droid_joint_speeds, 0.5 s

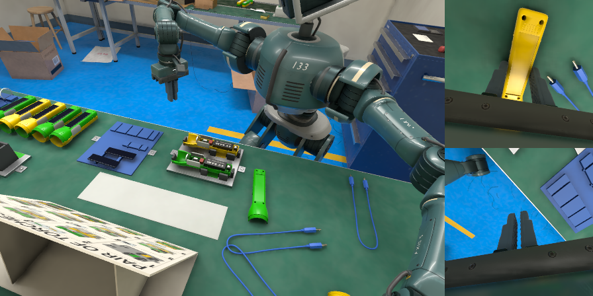R joints 120 61 -104 121 -72 93 -32, 370 -247 128, 1 0 -100, 100 0 1, 7. L joints 95 54 -103 50 -82 85 -155, 547 510 20, 1 0 -100, 49 -87 1, 35. Torso joints 260. Base. Camera 782 377 571, -55 -50 -67, -71 70 6

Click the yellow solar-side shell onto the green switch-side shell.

[0.00, 0.00, 0.00, 0.00, 0.00, 0.00, 0.00, 0.92, 0.19, -0.01, 0.04, -0.02, -0.04, 0.22, 0.00, 0.71, 0.000, 0.000, 0.000, 0.000]
